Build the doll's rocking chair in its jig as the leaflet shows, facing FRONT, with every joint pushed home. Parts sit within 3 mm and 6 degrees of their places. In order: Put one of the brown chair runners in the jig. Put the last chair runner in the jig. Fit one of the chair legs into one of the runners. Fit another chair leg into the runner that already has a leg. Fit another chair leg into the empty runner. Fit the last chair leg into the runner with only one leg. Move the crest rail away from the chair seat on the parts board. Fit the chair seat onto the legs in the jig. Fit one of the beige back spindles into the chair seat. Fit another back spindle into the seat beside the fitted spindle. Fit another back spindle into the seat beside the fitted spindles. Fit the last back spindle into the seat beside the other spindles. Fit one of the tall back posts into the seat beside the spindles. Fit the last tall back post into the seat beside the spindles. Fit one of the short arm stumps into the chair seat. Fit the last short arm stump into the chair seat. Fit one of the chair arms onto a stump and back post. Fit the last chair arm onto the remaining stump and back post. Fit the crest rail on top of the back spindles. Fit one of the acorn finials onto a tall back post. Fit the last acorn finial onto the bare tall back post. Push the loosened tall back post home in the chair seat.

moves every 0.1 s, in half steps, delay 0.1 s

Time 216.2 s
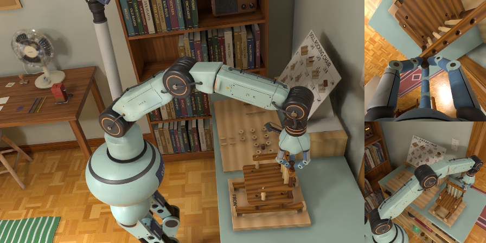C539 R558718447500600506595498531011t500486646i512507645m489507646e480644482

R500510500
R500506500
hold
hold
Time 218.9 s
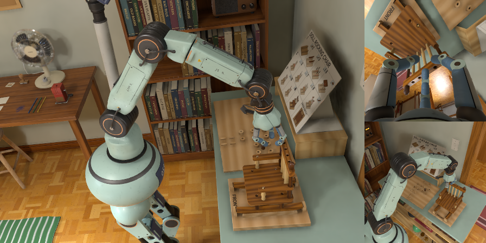C539 R547720481519598503594481529029t500478646i519511646m480512646e459620501

R479576602499502482500
R482578602501502486500
R486582600502502491500
R490584598501500496500
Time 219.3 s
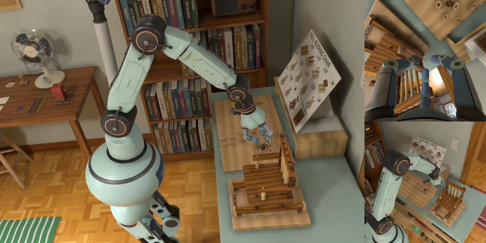C539 R543736503532595501591469528029t500478646i519511646m480512646e458618509

R497584599
R504584596500500500500
R511582590
R518580582
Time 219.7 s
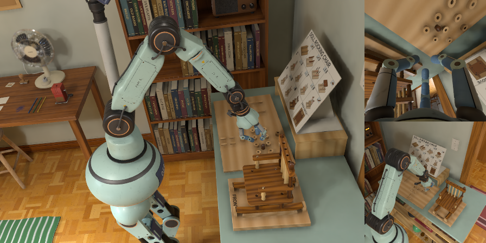C539 R542755525534594501590467527029t500478646i519511646m480512646e469626519

R518570562
R515556542
R514542521
R511530509
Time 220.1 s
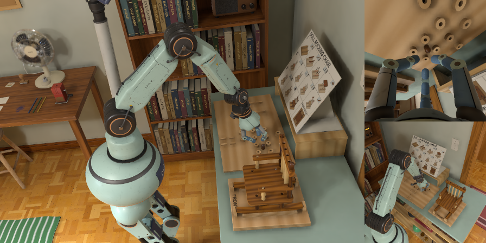C539 R546771539534594501590467527029t500478646i519511646m480512646e479637527

R507516501
hold
hold
hold
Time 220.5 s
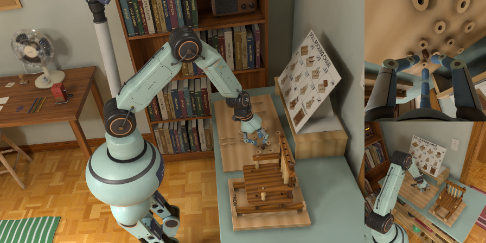C539 R547775541534594501590467527029t500478646i519511646m480512646e482641528

R504510501
R509520502
R512530501501500498500
R514536501
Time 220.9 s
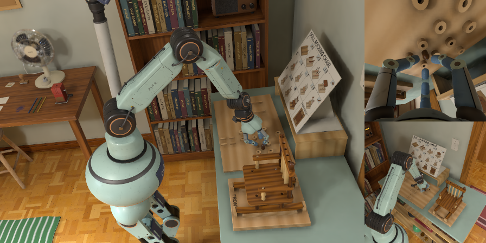C539 R548777541534594501590467527029t500478646i519511646m480512646e483642529

R512532501
R510522500
R506510499
hold
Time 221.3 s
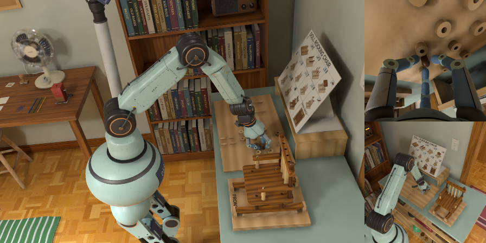C539 R550784541534594502590467527029t500478646i519511646m480512646e487648529

hold
Rt500504500i497498500m503498500
hold
R499500502i497498500
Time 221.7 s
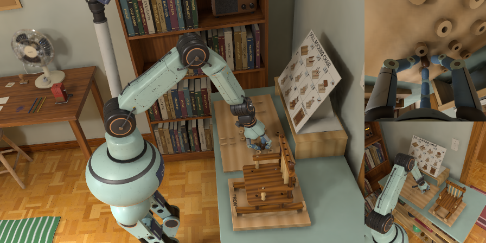C539 R551784541534594502590466527026t500479646i518511646m481511646e488648529

Rt500504500i497498500m503498500
Rt500504500i497498500m503498500
Ri497498500m503498500
Rt500504500i496498500m503498500
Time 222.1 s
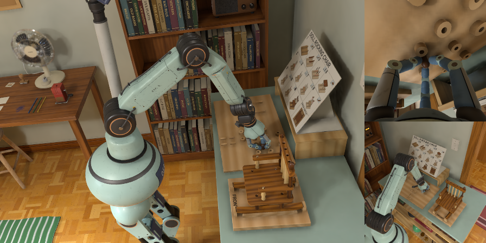C539 R550784541534594502590466527018t500484646i515509646m485509646e488648529

Rt500499500i499500500m500499500
Rt500507497i491495495m509495495
Rt500513493i482489489m518490489
R500498500t500519489i477486484m523487484
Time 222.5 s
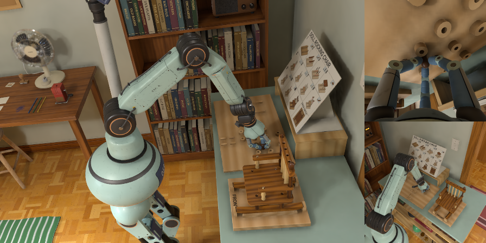C539 R550784541534594502590466527014t500485646i513508646m486508646e488648529

R496486499t500517490i479487485m522488486
R488468499
R482442491i480488486
R482424481500498503500
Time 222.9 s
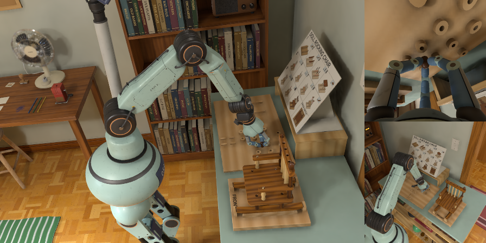C539 R549779541535594502590466527012t500487645i512507645m487507645e485645529

R491412465499498507500
R498408453500500510500
R508404443501498511500
R514398433500498513500
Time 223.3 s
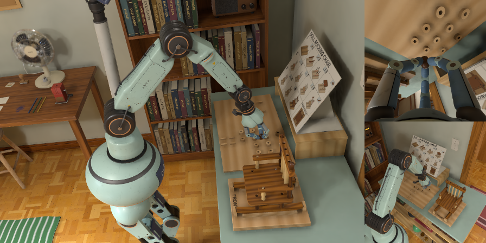C539 R548759532531595502591470528012t500487645i512507645m487507645e475632523

R518396428499498514500
R520394425499498517500
R522396423499498517500
R523400422499498514500
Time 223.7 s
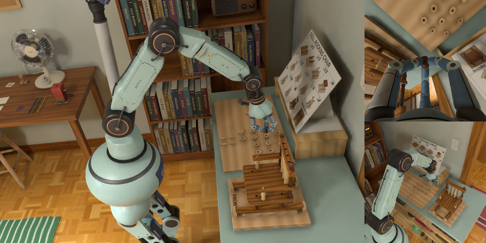C539 R551736516520598503593480529012t500487645i512507645m487507645e467625514

R524404417500498513500
R523410414500498513500
R522428419500500510500
R522446423498500506500
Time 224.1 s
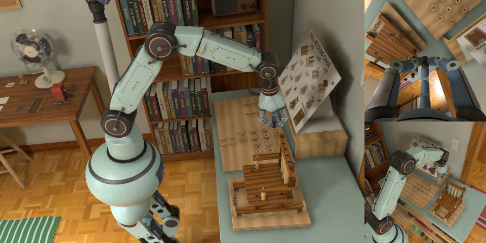C539 R555716498511599504594489531012t500487645i512507645m487507645e466624507

R515468438498500503500
R511486456498500503500
R507502475499500502500
R503518490
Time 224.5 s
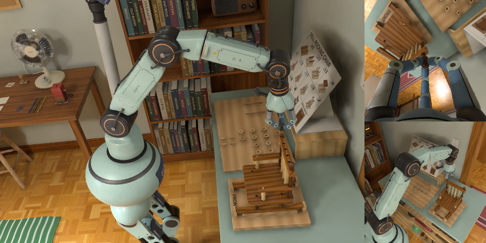C539 R558710486508600503595492531012t500487645i512507645m487507645e469627502

R501518498
Ri481487487
hold
hold
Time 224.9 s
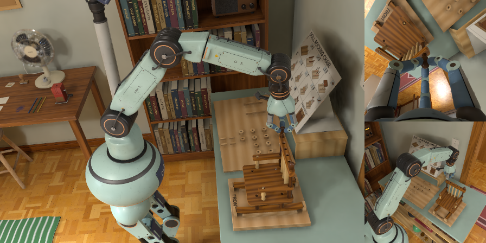C539 R559712486508600503595492531012t500487645i512507645m487507645e470628501

R501508498499500502500
R503516500498500503500
R503518500
R500516500
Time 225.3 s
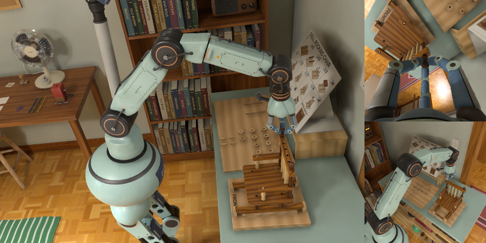C539 R559715485507600502595493531012t500487645i512507645m487507645e471629502

R500514500
R500514500
R500514500
R500516500
